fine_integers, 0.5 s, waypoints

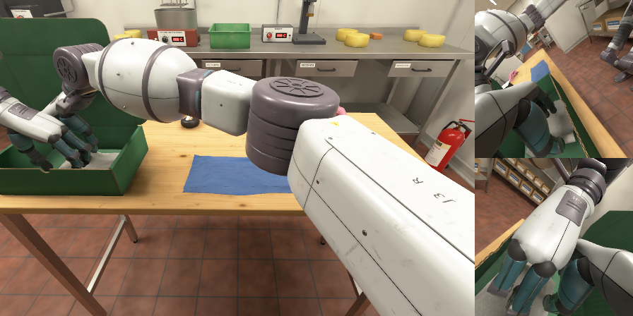R 792 436 54, 14 1 -99, 15 99 3, 56, tips 22 20 153, 30 96 154, 6 96 154. L 706 432 54, 8 0 -100, 0 100 0, 57, tips 21 -19 153, 30 -96 155, 5 -96 155. Base. Head 0 37. Camera 262 0 413, 80 0 -60, 0 -100 0
79204,43606,5390,2295,29974,235,5575,2174,2012,15294,2987,9625,15423,557,9630,15449,70633,43155,5359,3,30584,14,5671,2136,-1930,15327,2973,-9646,15485,539,-9635,15454,0,0,0,-7,6497

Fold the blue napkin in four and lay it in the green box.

79153,40525,13588,2295,29990,243,5561,2165,2027,15295,3013,9629,15470,576,9676,15431,70623,40002,13600,0,30591,24,5684,2152,-1941,15330,3009,-9621,15453,550,-9573,15434,-3,1,0,-10,6495
